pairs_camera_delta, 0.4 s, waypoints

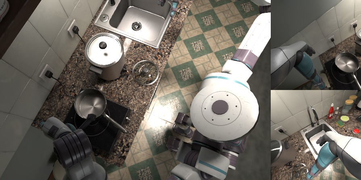R 166 -438 1039, -37 72 59, -33 -69 64, 119, tips 21 -14 152, 30 130 154, 6 130 155. L -269 158 767, 0 28 96, 92 38 -11, 119, tips 21 14 152, 30 -130 154, 6 -130 154. Camera 2133, 0 -28 -96

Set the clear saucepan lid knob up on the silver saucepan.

R: position x=+14 y=+25 z=+27 rotation rx=-16.1 ry=+3.9 rz=+9.9 | L: position x=+0 y=+0 z=+0
